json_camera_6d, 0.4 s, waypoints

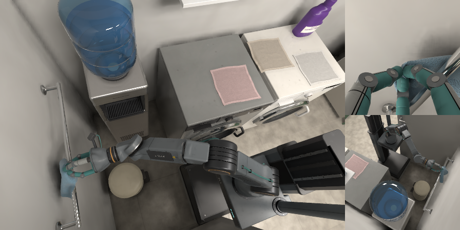R -377 195 711, -95 29 -14, -3 35 94, 0, tips 0 -7 147, 7 4 148, -7 5 147. Camera 1057, 11 -37 -92
{"arm": {"position": [-0.377, 0.195, 0.711], "rotation": [-0.315, -0.893, 0.322, -0.029, 0.348, 0.937], "gripper": 0.000, "thumb": [0.000, -0.007, 0.147], "index": [0.007, 0.004, 0.148], "middle": [-0.007, 0.005, 0.147]}}

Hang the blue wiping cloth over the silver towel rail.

{"arm": {"position": [-0.332, 0.196, 0.758], "rotation": [-0.317, -0.893, 0.321, -0.027, 0.346, 0.938], "gripper": 0.046, "thumb": [0.000, 0.025, 0.124], "index": [-0.031, -0.017, 0.111], "middle": [0.029, -0.017, 0.112]}}
